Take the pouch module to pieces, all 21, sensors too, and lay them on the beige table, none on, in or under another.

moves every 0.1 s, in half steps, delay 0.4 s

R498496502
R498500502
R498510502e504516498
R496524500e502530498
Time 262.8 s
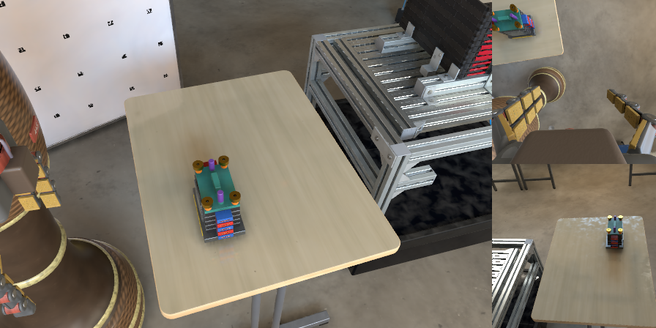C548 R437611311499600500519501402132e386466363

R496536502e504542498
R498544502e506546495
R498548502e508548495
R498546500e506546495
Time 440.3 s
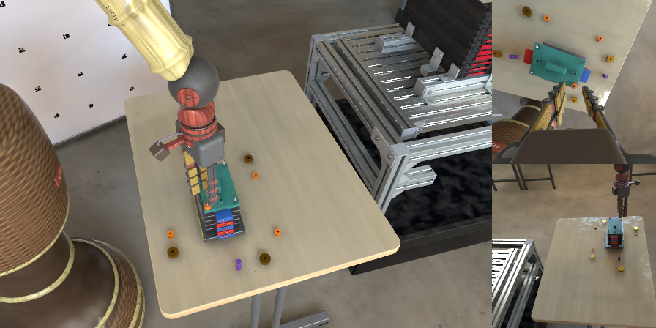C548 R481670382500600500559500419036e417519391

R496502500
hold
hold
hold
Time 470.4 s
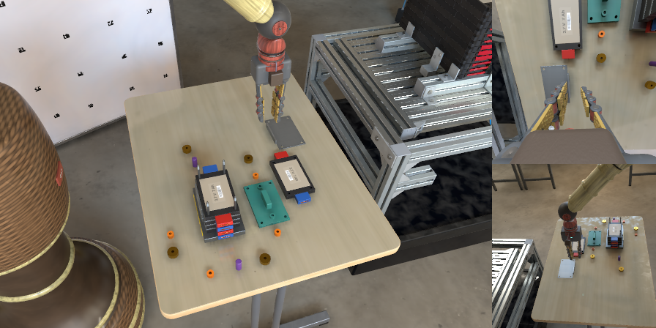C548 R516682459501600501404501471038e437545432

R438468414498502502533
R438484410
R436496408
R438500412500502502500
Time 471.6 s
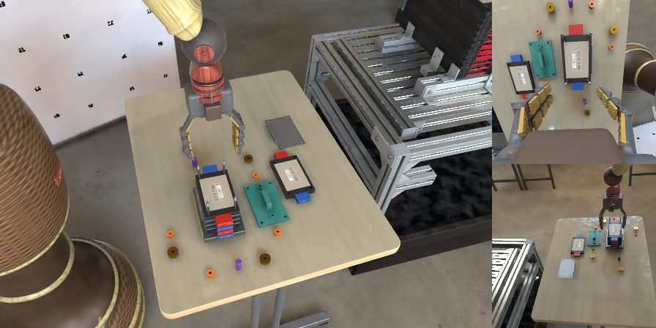C548 R482670411500600501403501475098e416518406

R498512500
R498528498
R498548498
R500556498
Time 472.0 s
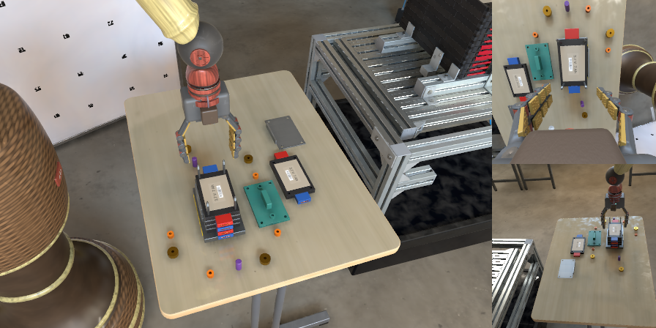C548 R481670410500600500403500475098e416518406

R498558498
R500546500
R498532500
R496520498
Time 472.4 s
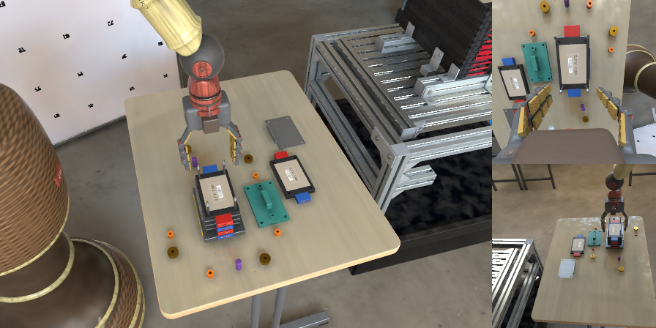C548 R481680410500600500403500475098e421524406

R498508498
hold
hold
hold
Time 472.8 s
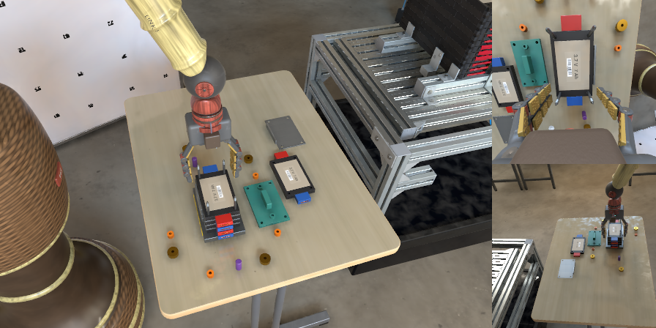C548 R481688410500600500403500475098e426530407

R498498500500500500471
hold
hold
hold
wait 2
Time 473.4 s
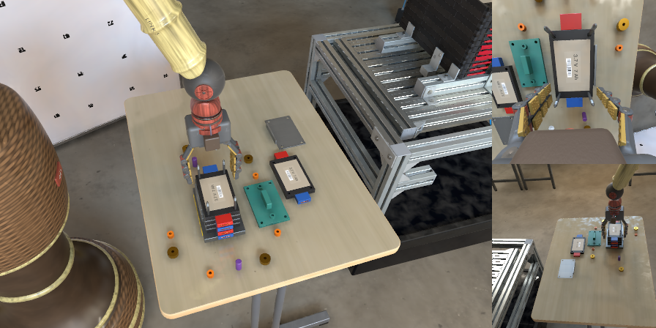C548 R481689410500600500403500475098e426530407

hold
hold
hold
hold
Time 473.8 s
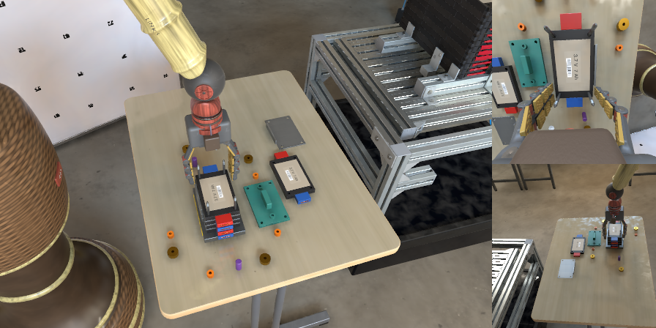C548 R481689410500600500403500475080e426530407

hold
hold
R498484498
R498462498
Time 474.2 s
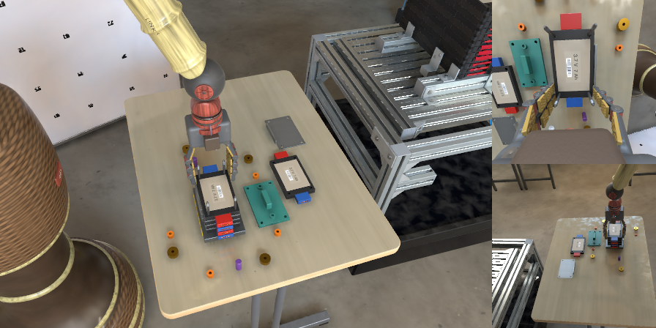C548 R481689410500600500403500475079e426530407

R500434498
R498406498
R484402504
R459424512
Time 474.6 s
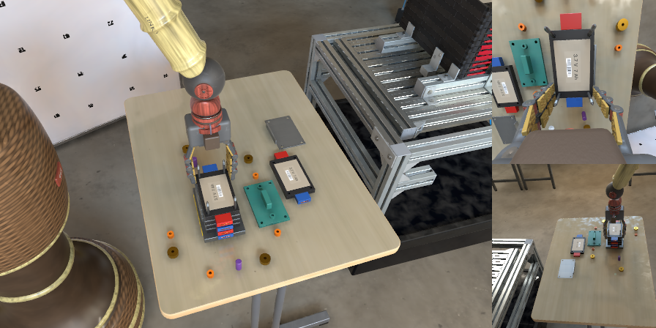C548 R481686410500600500403500475079e424528406

R432454519
R410478526500498500500
R397494531500496500500
R393502532
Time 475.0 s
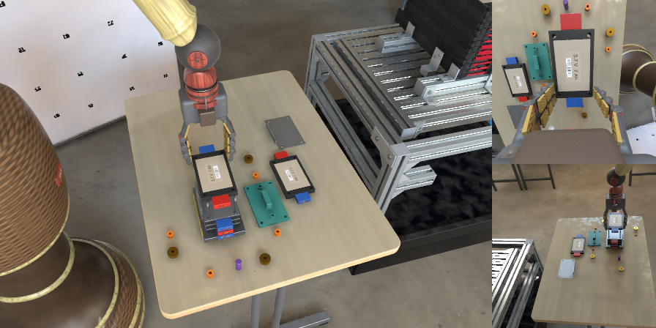C548 R478668411500600500403501475079e413515406

R404520528500498502500
R424548522500498502500
R451576513500498502500
R478594504500498502500
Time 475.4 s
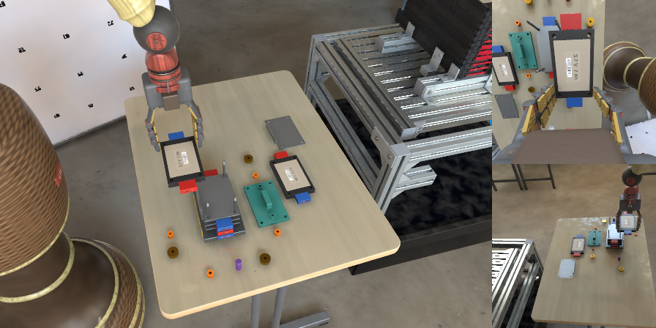C548 R457666418501600500404501473079e400508409

R492600499500498500500
R498598498500498498500
R498584498
R498568498
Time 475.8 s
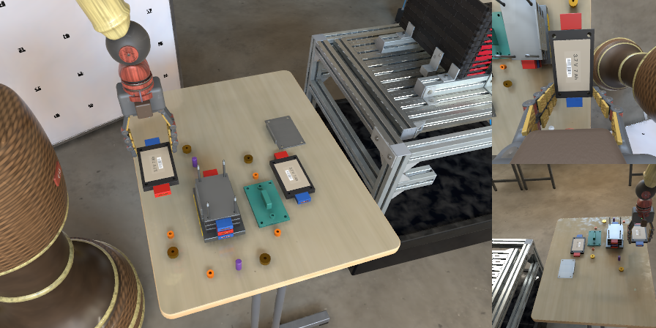C548 R446682421499600500404499472079e406516413

R500548498
R500530496
R500514498
hold
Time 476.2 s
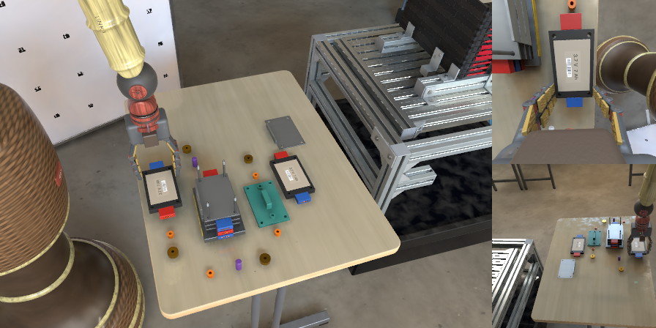C548 R445702422500600500404500471079e418531416

hold
R500496498500500500500
hold
hold
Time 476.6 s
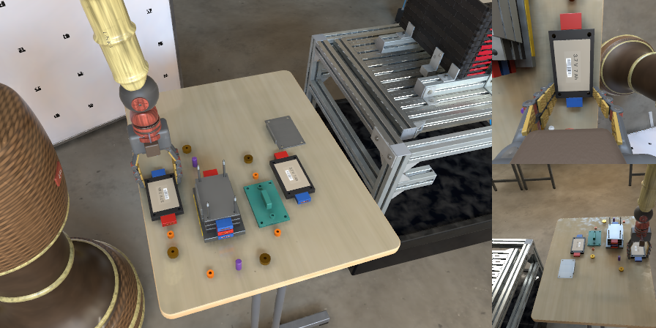C548 R445706421500600500404500471079e421535417

hold
hold
hold
hold
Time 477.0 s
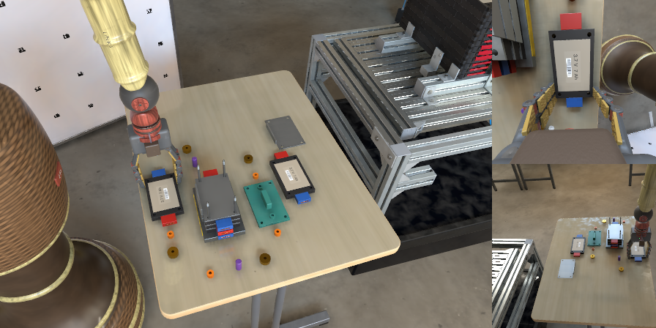C548 R445706421500600500404500471079e421535417

hold
hold
R498496498500500500512
hold
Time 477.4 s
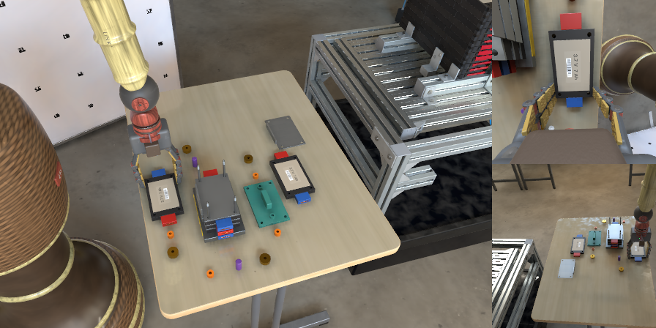C548 R445706421500600500404500471079e421535417

hold
hold
hold
hold
hold
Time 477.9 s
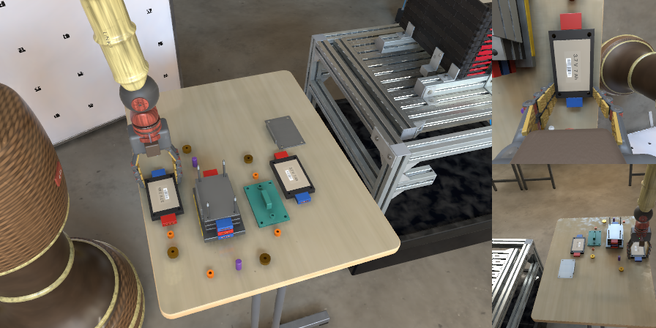C548 R445706421500600500404500471080e421535417

hold
R500488498
R498468498
R498442498
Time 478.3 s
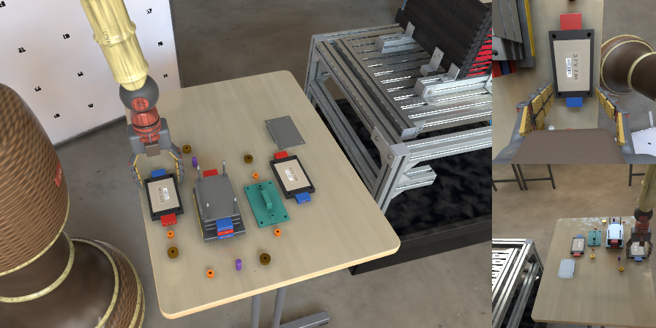C548 R445706421500600500404500471091e421535417

R498418498
R498402498
R500396498500502500500
R505400491
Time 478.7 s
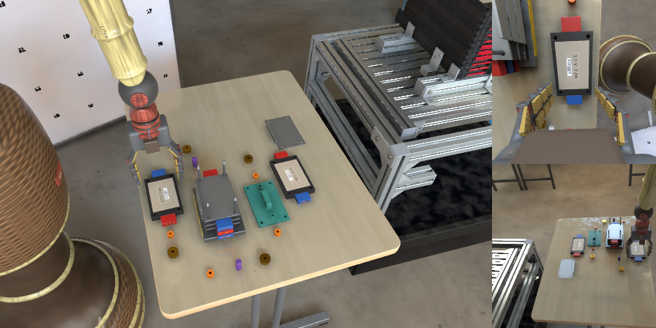C548 R445699421500600500404500471091e417529416

R516410482500502502500
R534432464
R556462446500502502500
R571484432
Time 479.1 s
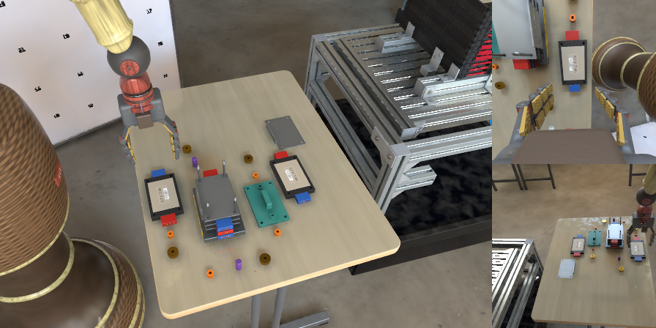C548 R446678421501600500404501471091e403513413

R575496428498504500500
R571502432
R562502439
R551500448498502500500
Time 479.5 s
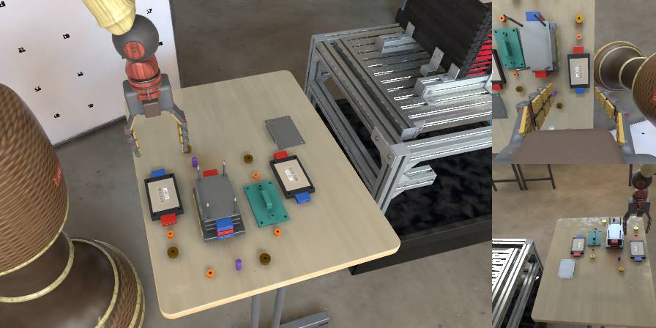C548 R457669411500600501404500473091e402510406

R540498459
R525498475
hold
R498498498500500498500
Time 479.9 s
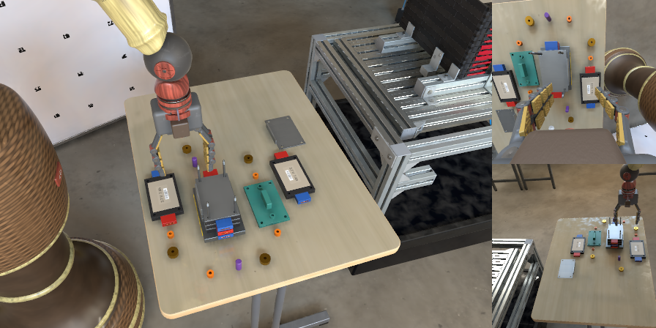C548 R471670397499600500403500475091e410514399

hold
hold
R500512500500500500460
R500530500500500500460
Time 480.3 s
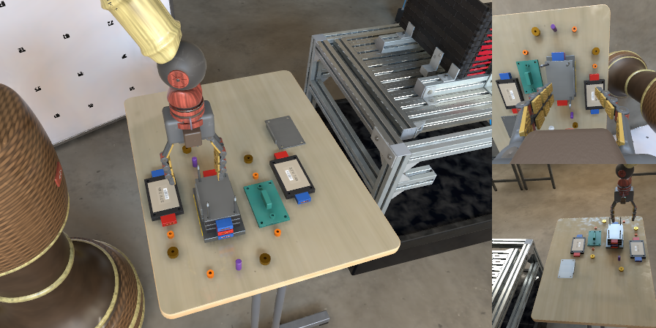C548 R474670394500600500403500475091e412515398

R498548500500500500460
R498556500
R498554500500500498460
R496546500500500498460
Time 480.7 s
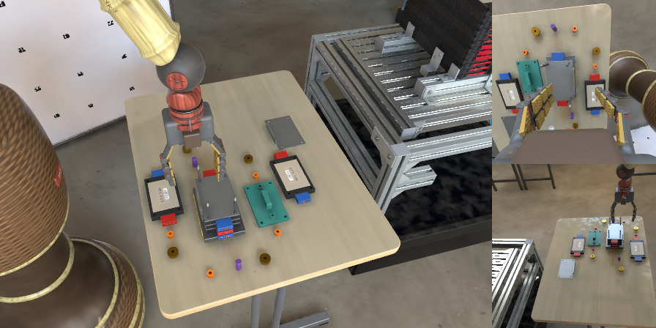C548 R474673394500600500403500475091e414518398

R498532500500500498460
R498520500500500498460
R498508500500500500464
R496500500500500500500
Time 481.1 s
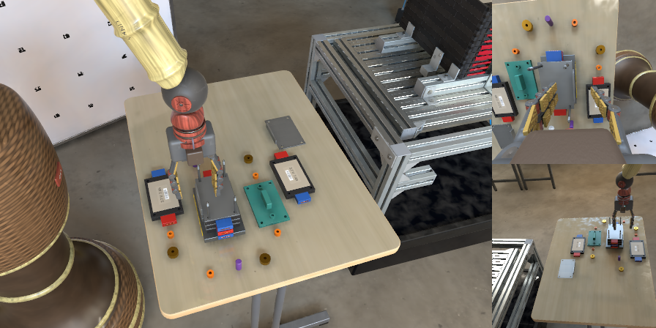C548 R474686394500600500403500475065e421525398

hold
hold
hold
hold
